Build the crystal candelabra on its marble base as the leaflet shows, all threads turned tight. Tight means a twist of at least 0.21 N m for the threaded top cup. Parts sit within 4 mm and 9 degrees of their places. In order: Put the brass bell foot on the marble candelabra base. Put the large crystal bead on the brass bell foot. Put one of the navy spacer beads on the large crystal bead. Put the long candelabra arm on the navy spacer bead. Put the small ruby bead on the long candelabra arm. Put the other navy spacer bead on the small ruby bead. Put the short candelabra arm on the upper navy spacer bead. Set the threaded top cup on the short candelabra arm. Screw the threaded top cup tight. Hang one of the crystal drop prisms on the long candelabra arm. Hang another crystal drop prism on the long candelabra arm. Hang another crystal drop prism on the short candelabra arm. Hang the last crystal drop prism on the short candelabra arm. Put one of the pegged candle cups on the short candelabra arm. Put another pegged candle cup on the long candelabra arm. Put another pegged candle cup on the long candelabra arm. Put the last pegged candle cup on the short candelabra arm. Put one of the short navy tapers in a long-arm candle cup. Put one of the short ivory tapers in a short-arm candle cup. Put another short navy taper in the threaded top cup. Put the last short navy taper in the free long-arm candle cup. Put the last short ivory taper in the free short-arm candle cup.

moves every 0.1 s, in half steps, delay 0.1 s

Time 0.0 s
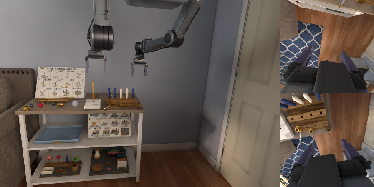C514 R505551615500600500599500517094e555482541 L439537538500600500599500517094e466488452

hold
L495506503502500501500
L488518506505500504500
L474536507509500508500
L460554511516502513500
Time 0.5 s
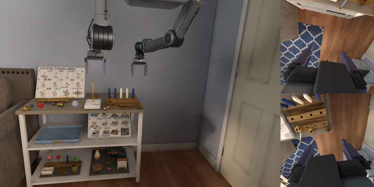C514 R505551615500600500599500517094e555482541 L436541539497600504598502517094e466488451

L451570509520502516500
L445584501525502517500
L442592489527504514500
L445590476530504511500
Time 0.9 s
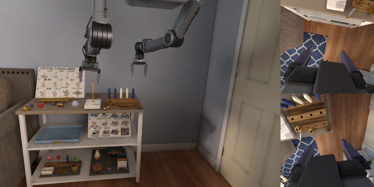C514 R505551615500600500599500517094e555482540 L424559539486597521598511516094e468486447

L452586461529502508500
L456584446529502506500
L460580439529502503500
L465574433526500500500
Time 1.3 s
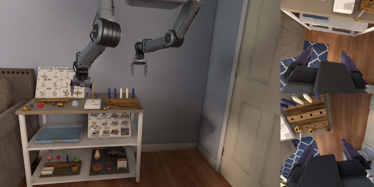C514 R505551615500600500599500517094e555482541 L414578529482589541598511517094e471484444

L467570427524498499500
L468568422525498497500
L469566421525498497500
L469562418524496496500
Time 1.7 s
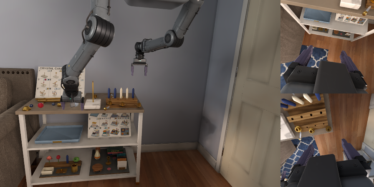C514 R505551615500600500599500517094e555482541 L407593512483580557598506520094e462484441

L474556425521496496500
L476548434518496497500
L480536448513496497500
L488524464508498499500
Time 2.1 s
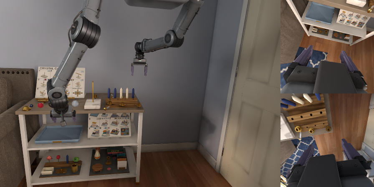C514 R505551615500600500599500517094e555482540 L402604498483572567597501523094e448486445

L496514479
L499506492501500498500
hold
hold
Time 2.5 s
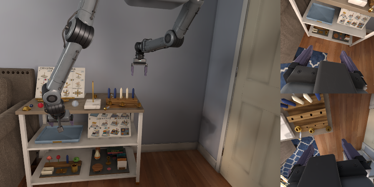C514 R505551615500600500599500517094e555482540 L401605495483571569597500524094e444486447

hold
B499501499
B497505495
L498500499 B494511490
B492516485
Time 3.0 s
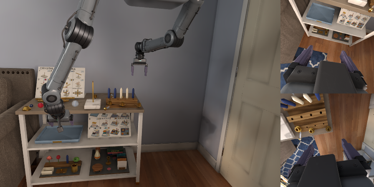C514 R506551614500600500599500516094e554482538 L401606495484571569597500523094e442486447

B489521480
B486527475
B484531471
B481536467
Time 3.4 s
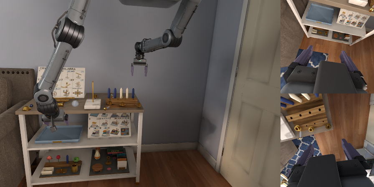C514 R505551609500600500599500511094e550482531 L394606496488571570598500517094e433486446

B479540463
B478544458
B476548455
B475552452
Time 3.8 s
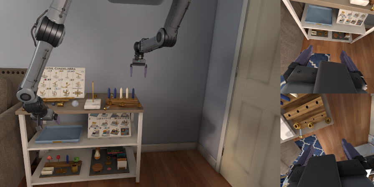C514 R504551597500600500600500498094e535482512 L378606499497571571600500504094e407486444

B473555449
B472557447
B471560445
B470562443
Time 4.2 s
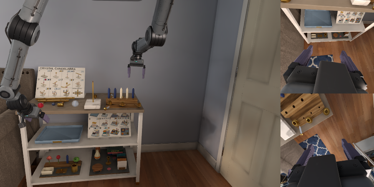C514 R499551582500600500598500482094e517482493 L360606506508571570599500488094e379486448

B469563441
B469564440
B469565440
B468565440
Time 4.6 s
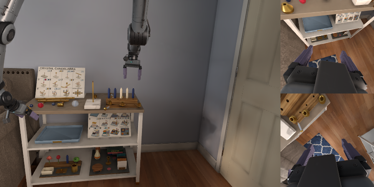C514 R492551567500600500593500464094e492482476 L341606517521571567596500470094e349486456

B468565441
B469563442
B470562442
B471561444
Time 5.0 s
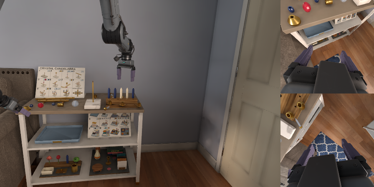C514 R481551553499600500585500448094e465482464 L323605532533571562588500453094e321486470

B472559446
B473556448
B474553450
B475549454
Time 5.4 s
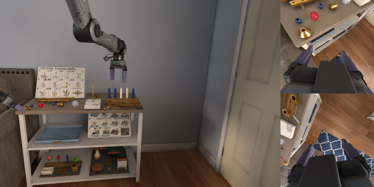C514 R469551543499600500575500434094e440482457 L311605548543571556580500439094e298486487

B477546458
B479542461
B481537465
B483533469
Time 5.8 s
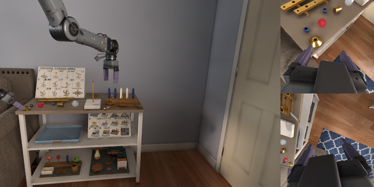C514 R460551537499600500567500426094e424482455 L303605561549571551572500431094e286486499

B485528473
B487523478
B490518483
B493513488
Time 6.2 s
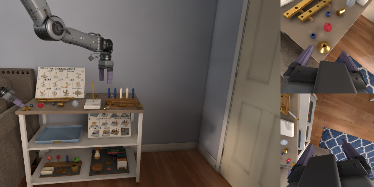C514 R454551533500600500561500421094e411482455 L299605570553571546566500425094e277486510

B496508492
hold
hold
hold
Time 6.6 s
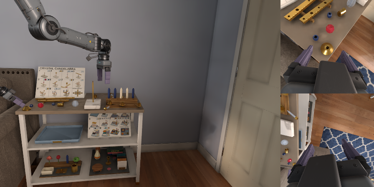C514 R452551532500600500559500419094e406482455 L298605573554571545564500423094e274486514

R500502500
R500506500 Le496504489
R500510500 L500498500e492508481
R498516499e500518500 Le490510474
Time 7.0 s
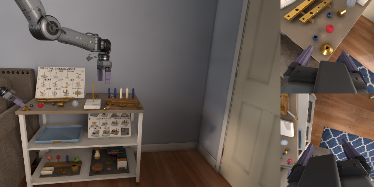C514 R452552532500600500559500419094e407483455 L298606573554571545564500423094e274487511

R500522500e500522500 Le487512471
R500528500e500528500 Le487516466
R500530500e500532500 Le486520463
R500534500e500536500 Le486522463
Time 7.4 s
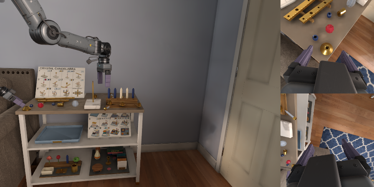C514 R452557532500600500559500419094e407489455 L298605573554571545564500423094e271490504

R500536500e500538500 Le486522463
R500538500e500540500 Le485524465
R500540500e500542500 Le487524466
R500542500e500542500 Le488524467
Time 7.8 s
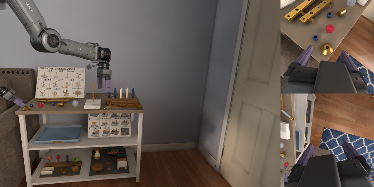C514 R452564532500600500559500419094e407495455 L298605573554571545564500423094e268494498

R500542500e500540500 Le488524470
R500542500e500540500 Le491524472
R500540500e500540500 Le492524475
R500538500e500540500 Le491524477
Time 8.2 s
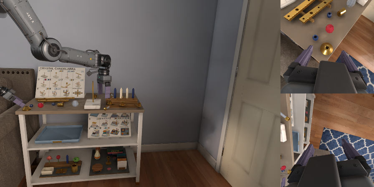C514 R452575532500600500559500419094e407506455 L298605573554571545564500423094e265501490

R500534500e500538500 Le492524478
R500530500e500534500 Le494520482
R500526500e500528500 Le494518485
R500522500e500522500 Le496514489
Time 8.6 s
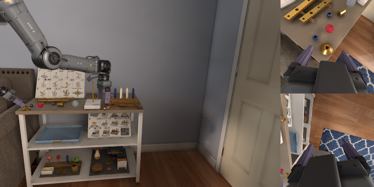C514 R452581532500600500559500419094e407513455 L298605573554571545564500423094e264505487

R500518500e500516500 L500502500e496510492
R500512500e500512500 Le498508496
R500506500 L500502500
hold
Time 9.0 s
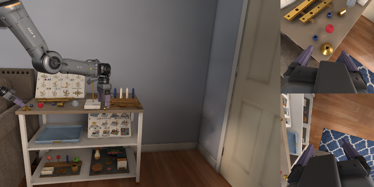C514 R452585532500600500559500419094e407517455 L298605573554571545564500423094e263507484

hold
hold
L505508504500500500480
L509518508
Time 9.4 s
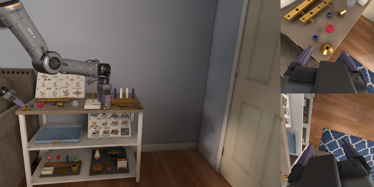C514 R452586532500600500559500419094e407517455 L298606573554571545564500423094e264508485

L516526513
L520532516
L520530516
L517524514
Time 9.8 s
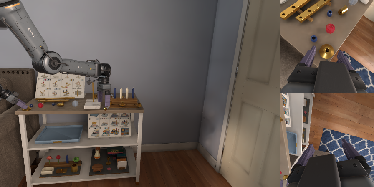C514 R452586532500600500559500419094e407517455 L302612576555571545564500423074e265511489

L511516509
L505508504
L502504501
hold
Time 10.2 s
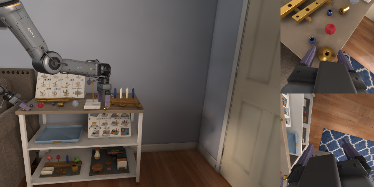C514 R452586532500600500559500419094e407517455 L304615577554571545564500423074e267513492

hold
hold
L500500500500500500470
hold
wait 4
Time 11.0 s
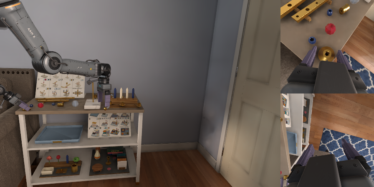C514 R452586532500600500559500419094e407517455 L304615577554571545564500423056e267513492

hold
hold
L500498500
L502492501
L509478505
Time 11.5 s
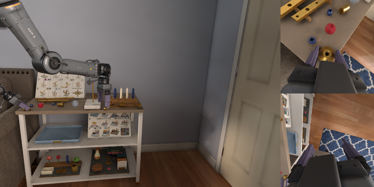C514 R452586532500600500559500419094e407517455 L304614577554571545564500423055e267513492

L522464510
L540452517
L559444522
L577442529
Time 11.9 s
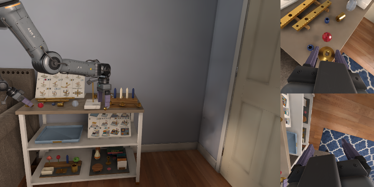C514 R452586532500600500559500419094e407517455 L313604581554571545564500423055e268512488

L589442534
L596444537
L599448537e541528513
L599452537
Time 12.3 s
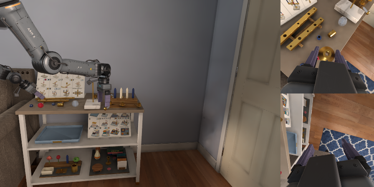C514 R452586532500600500559500419094e407517455 L333593588554571545564500423055e275517490

L599452537
L598452538
L599452540501500498500
L601452538
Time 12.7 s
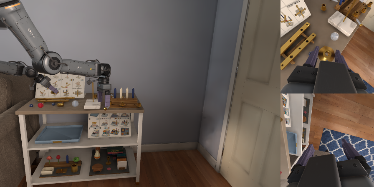C514 R452586532500600500559500419094e407517455 L352584596554571545564500423055e282521494

L599452537
L599452537e563522543
L599452537
L599452537
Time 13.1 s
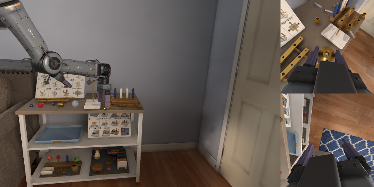C514 R452586532500600500559500419094e407517455 L375573604555571545564500423055e294527504

L599452537
L599452537
L599456537
L593460535
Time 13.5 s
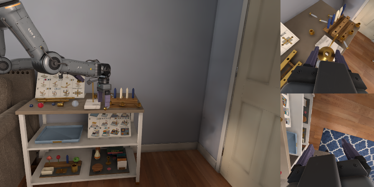C514 R452586532500600500559500419094e407517455 L397563612555571545564500423055e308529516

L583468531
L564480523
L539490516
L521496509
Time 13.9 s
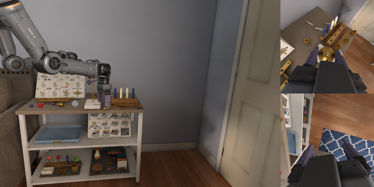C514 R452586532500600500559500419094e407517455 L414558619554571545564500423055e321528529

L512498504
hold
hold
L500498500
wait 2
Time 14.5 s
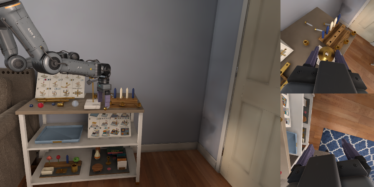C514 R452586532500600500559500419094e407517455 L416558619555571545564500423055e322527530

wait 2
L500502500
L500506497
L500510497
L498510499
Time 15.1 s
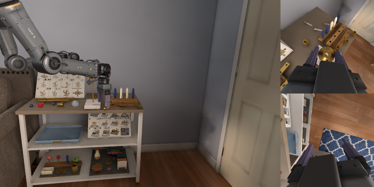C514 R452586532500600500559500419094e407517455 L416559619555570545564500423055e322528530

L500510500
L500510500
L500510497
L500508497
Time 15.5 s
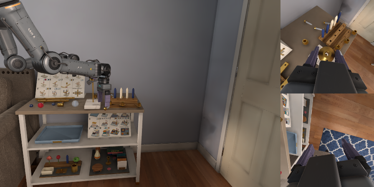C514 R452586532500600500559500419094e407517455 L415561619555570545564500423055e322528530

L500510500
L500510500
L500510500
L500510500
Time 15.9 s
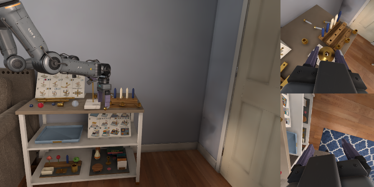C514 R452586532500600500559500419094e407517455 L415564618555570545564500423055e322528530

L500508500
L500508500
L500510500
L500510500
